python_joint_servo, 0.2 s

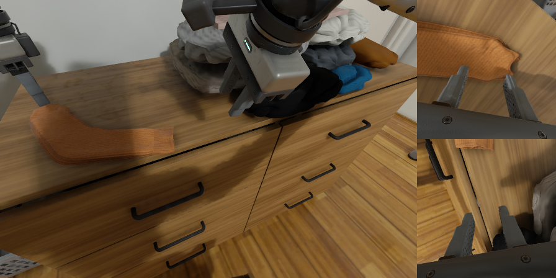R joints 103 43 -71 128 -88 94 -16, 374 -98 355, 40 18 -90, 89 17 43, 35. L joints 99 41 -82 67 91 -105 -29, 542 294 304, 0 0 -100, 83 56 0, 50. Torso joints 220. Base. Camera 120 -14 523, 70 -12 -70, -17 -98 0
right.servo_j([1.791, 0.752, -1.233, 2.235, -1.544, 1.635, -0.281])
right.gripper.move(0.035)
left.servo_j([1.720, 0.716, -1.434, 1.172, 1.589, -1.829, -0.507])
left.gripper.move(0.050)
torso.move(0.220)
base.move(0.000, 0.000, 0.000)

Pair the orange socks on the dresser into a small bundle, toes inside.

right.servo_j([1.790, 0.752, -1.234, 2.236, -1.545, 1.634, -0.281])
left.servo_j([1.678, 0.727, -1.449, 1.175, 1.585, -1.783, -0.519])
